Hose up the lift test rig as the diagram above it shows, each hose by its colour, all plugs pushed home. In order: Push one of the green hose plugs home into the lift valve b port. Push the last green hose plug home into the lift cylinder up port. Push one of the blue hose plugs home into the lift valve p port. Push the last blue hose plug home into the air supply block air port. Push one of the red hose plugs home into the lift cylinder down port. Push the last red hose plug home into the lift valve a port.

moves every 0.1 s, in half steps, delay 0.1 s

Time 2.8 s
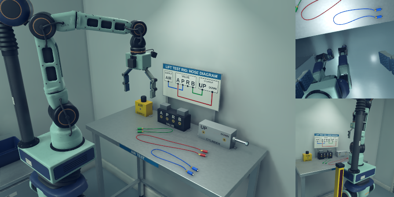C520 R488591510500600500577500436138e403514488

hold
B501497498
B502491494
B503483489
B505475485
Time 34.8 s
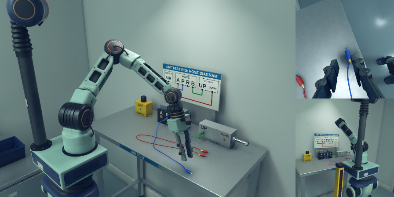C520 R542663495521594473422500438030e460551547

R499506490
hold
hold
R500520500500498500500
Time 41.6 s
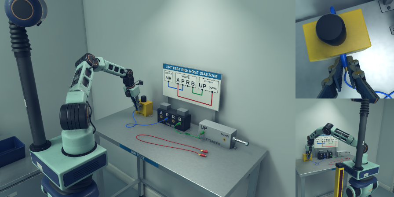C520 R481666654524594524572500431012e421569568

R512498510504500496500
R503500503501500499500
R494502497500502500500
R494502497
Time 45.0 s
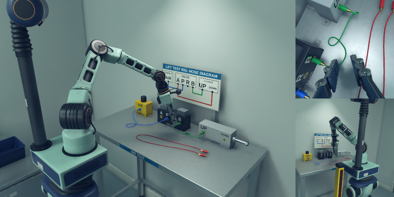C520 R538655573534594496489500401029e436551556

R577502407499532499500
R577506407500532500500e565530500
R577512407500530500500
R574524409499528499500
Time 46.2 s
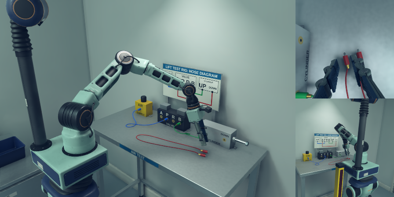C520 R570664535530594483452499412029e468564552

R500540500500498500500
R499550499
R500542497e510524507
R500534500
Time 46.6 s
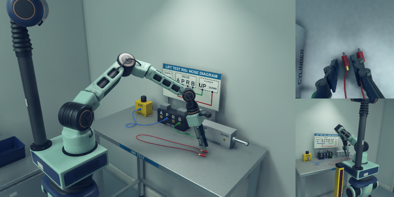C520 R570672535530594483453499412029e470567553

R500524503500500500470
R499514501
R500506500
hold
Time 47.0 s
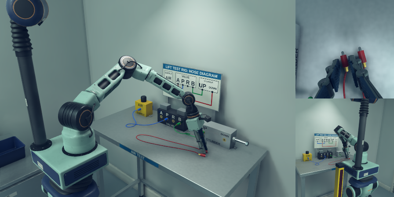C520 R570676535530594483453499412016e471571554

hold
hold
hold
R501480499500486500500
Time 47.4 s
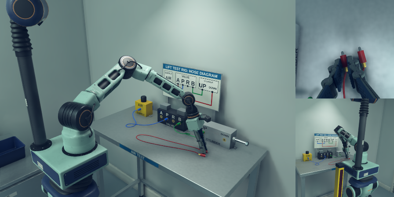C520 R570676535530594483453499412012e471571554

R504460499500470500500
R506456500501454501500
R506466500501442501500
R510472499501436501500
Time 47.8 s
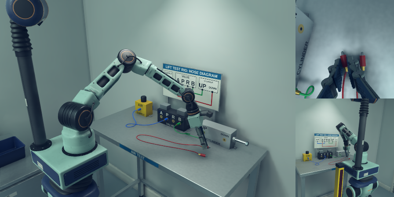C520 R571669535533594491477499403012e471562548

R514474498500434500500
R521482497500434500500
R526490495501434501500e542480425
R527496494501434501500e546496430
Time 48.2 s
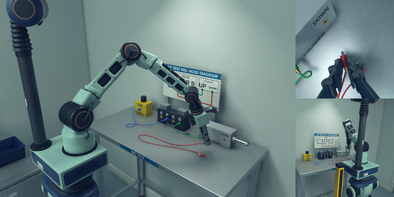C520 R574665534533594508525499403012e478550533

R530502494501434499500
R530508494501442499500
R526510495500450500500
R516508499500470500500
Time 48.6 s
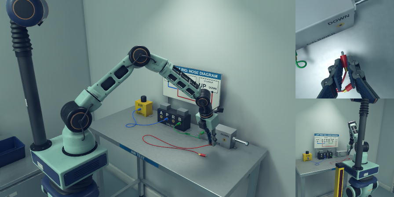C520 R581666533526594522565500424012e488551519

hold
R500500500
R499498499500500500500
hold
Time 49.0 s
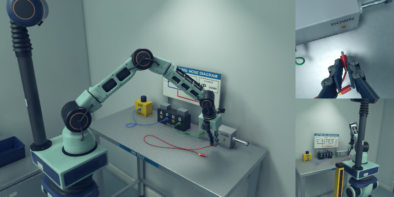C520 R582666533524594524572500430012e491553515

R503500500
R517500503
R534500507
R543502514
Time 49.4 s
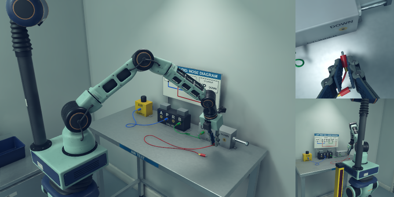C520 R584666534523594524572500431012e492554515

R542502521
R535500523
R526498522
R519498521501500499500
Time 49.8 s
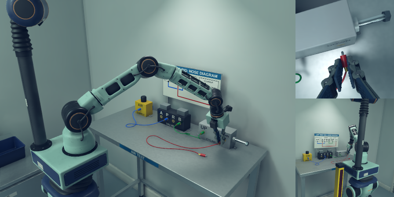C520 R593666538523594524572500430012e497562517

R515498519503500497500
R514498517504500496500
R515496522504500496500
R519494529506500495500
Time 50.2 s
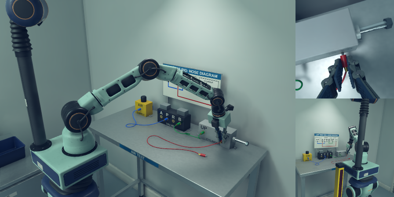C520 R595666540524594525572500430012e498565517

R521494535
R524492538507500490500
R527492541
hold
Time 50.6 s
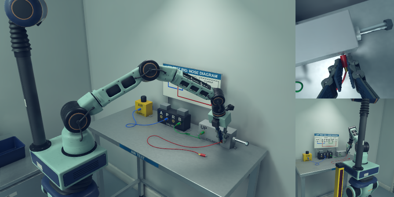C520 R596666541525594524571500430012e499567518

R520490536
R520490536509498492500
hold
hold
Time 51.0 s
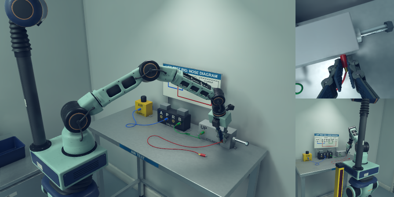C520 R596666541524594524571500430012e499567518

R515494525504498496500
R508496514501498499500
R501498504500500500500
R496500498500500500500
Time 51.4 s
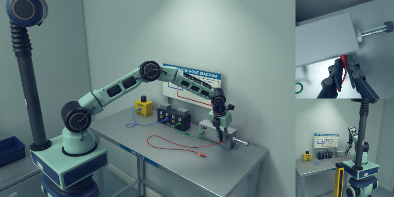C520 R596666541523594524572500430012e499567518

R494502497
hold
hold
R496500498497500503517
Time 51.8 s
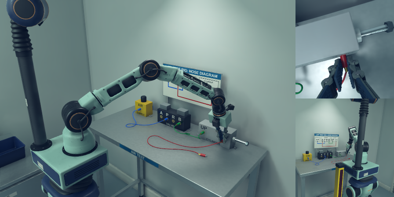C520 R596666541524594524572499430012e499566518

hold
R499500499
hold
hold
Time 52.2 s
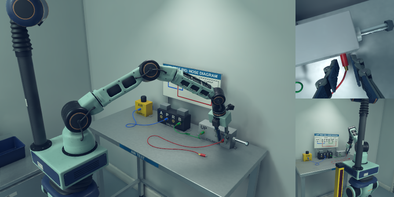C520 R596666541523595523572499430029e499567518

hold
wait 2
R488474490500504500500e484474504
R475448476501514499500e466444507
R464440473501536499500
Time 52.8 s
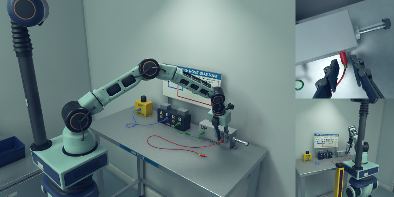C520 R594663539524595522570499429029e498565518

R456456473500558500500
R450478478499568501500
R444492478499572501500
R441506478499572501500
